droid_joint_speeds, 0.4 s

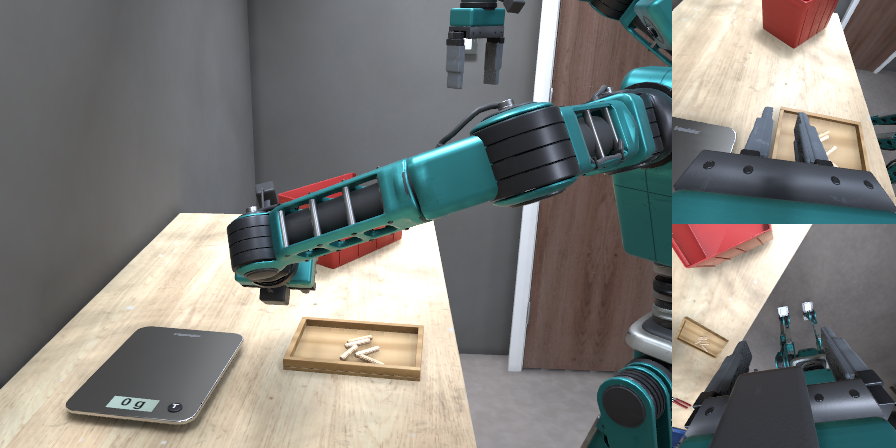R joints 127 -2 -95 67 -53 98 -109, 402 76 354, 0 0 -100, 0 -100 0, 94. L joints 66 106 -93 79 -17 66 -104, 333 545 114, 55 -61 -57, -74 -67 0, 30. Torso joints 238. Camera -342 1033 482, 72 -61 -32, -65 -76 0

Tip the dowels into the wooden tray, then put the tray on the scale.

[0.00, 0.00, 0.00, 0.00, 0.00, 0.00, 0.00, 0.00, -0.01, -0.06, -0.09, -0.15, 0.06, 0.12, -0.16, 0.68, 0.000]
